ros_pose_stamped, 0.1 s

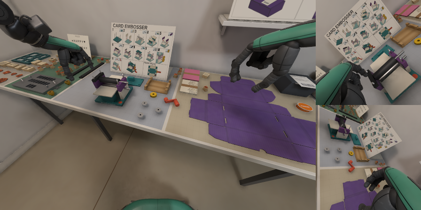R 429 -228 233, 0 0 -100, 87 49 0, 36, tips 15 21 124, 24 72 125, 6 72 125, -10 41 66, -21 39 60. L 590 305 174, 0 2 -100, -94 35 0, 57, tips 15 2 124, 15 -96 125, 6 -44 74, -10 -40 66, -21 -39 60. Base. Head 0 32. Camera 199 0 387, 69 0 -72, 0 -100 0
right_pose: {position: {x: 0.4294, y: -0.2278, z: 0.2328}, orientation: {x: -0.507, y: -0.862, z: -0.001, w: 0.001}}
right_gripper: {position: 0.0364}
right_thumb: {thumb_x: 0.0153, thumb_y: 0.0210, thumb_z: 0.1242}
right_index: {index_x: 0.0239, index_y: 0.0724, index_z: 0.1251}
right_middle: {middle_x: 0.0059, middle_y: 0.0724, middle_z: 0.1253}
right_ring: {ring_x: -0.0098, ring_y: 0.0406, ring_z: 0.0658}
right_little: {little_x: -0.0210, little_y: 0.0391, little_z: 0.0599}
left_pose: {position: {x: 0.5902, y: 0.3049, z: 0.1743}, orientation: {x: -0.571, y: 0.821, z: 0.005, w: 0.007}}
left_gripper: {position: 0.0573}
left_thumb: {thumb_x: 0.0154, thumb_y: 0.0023, thumb_z: 0.1242}
left_index: {index_x: 0.0152, index_y: -0.0961, index_z: 0.1251}
left_middle: {middle_x: 0.0060, middle_y: -0.0438, middle_z: 0.0742}
left_ring: {ring_x: -0.0097, ring_y: -0.0401, ring_z: 0.0659}
left_little: {little_x: -0.0214, little_y: -0.0392, little_z: 0.0595}
base: {forward: 0.0000, left: 0.0000, turn_left: 0.000}
head: {pan: -0.001, tilt: 0.553}

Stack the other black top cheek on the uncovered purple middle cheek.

right_pose: {position: {x: 0.4294, y: -0.2278, z: 0.2326}, orientation: {x: -0.507, y: -0.862, z: -0.001, w: 0.000}}
right_thumb: {thumb_x: 0.0154, thumb_y: 0.0210, thumb_z: 0.1242}
right_index: {index_x: 0.0238, index_y: 0.0724, index_z: 0.1251}
right_middle: {middle_x: 0.0059, middle_y: 0.0724, middle_z: 0.1252}
right_ring: {ring_x: -0.0099, ring_y: 0.0401, ring_z: 0.0650}
right_little: {little_x: -0.0207, little_y: 0.0392, little_z: 0.0601}
left_pose: {position: {x: 0.5333, y: 0.3169, z: 0.1689}, orientation: {x: -0.534, y: 0.845, z: 0.004, w: 0.001}}
left_gripper: {position: 0.0578}
left_thumb: {thumb_x: 0.0153, thumb_y: 0.0023, thumb_z: 0.1242}
left_middle: {middle_x: 0.0061, middle_y: -0.0438, middle_z: 0.0743}
left_little: {little_x: -0.0214, little_y: -0.0396, little_z: 0.0592}
base: {forward: -0.0001, left: 0.0000, turn_left: 0.000}
head: {pan: 0.001, tilt: 0.553}
